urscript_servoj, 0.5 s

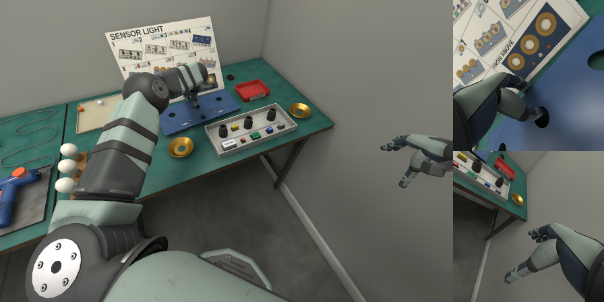R joints 163 -12 -34 121 -42 -12 -15, 469 -254 192, 0 0 -100, 97 23 0, 81, tips 13 -10 103, 18 89 104, 3 90 105, -11 90 102. L joints 107 20 25 47 48 -12 -2, 671 414 17, 1 0 -100, -64 -77 -1, 35, tips 13 -14 105, 20 -62 106, 5 -61 106, -8 -34 55. Torso joints 623. Base. Head 22 54. Camera 122 28 546, 54 22 -81, 37 -93 0
servoj([2.8503, -0.2146, -0.5954, 2.1193, -0.7411, -0.2049, -0.2684]) # right
rq_move(0) # right
set_thumb([0.013, -0.010, 0.103]) # right
set_index([0.018, 0.089, 0.104]) # right
set_middle([0.003, 0.090, 0.105]) # right
set_ring([-0.011, 0.090, 0.102]) # right
servoj([1.8625, 0.3462, 0.4388, 0.8148, 0.8308, -0.2133, -0.0330]) # left
rq_move(144) # left
set_thumb([0.013, -0.014, 0.105]) # left
set_index([0.020, -0.062, 0.106]) # left
set_middle([0.005, -0.061, 0.106]) # left
set_ring([-0.008, -0.034, 0.055]) # left
set_torso([0.623])
set_base([0.000, 0.000, 0.0000])
set_head([0.3841, 0.9441])

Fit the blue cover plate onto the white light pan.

servoj([2.8510, -0.2144, -0.5960, 2.1202, -0.7414, -0.2049, -0.2693]) # right
servoj([1.8651, 0.3476, 0.4398, 0.8206, 0.8317, -0.2098, -0.0315]) # left
rq_move(255) # left
set_thumb([0.020, -0.068, 0.073]) # left
set_index([0.016, -0.028, 0.091]) # left
set_middle([0.004, -0.032, 0.091]) # left
set_ring([-0.008, -0.034, 0.052]) # left
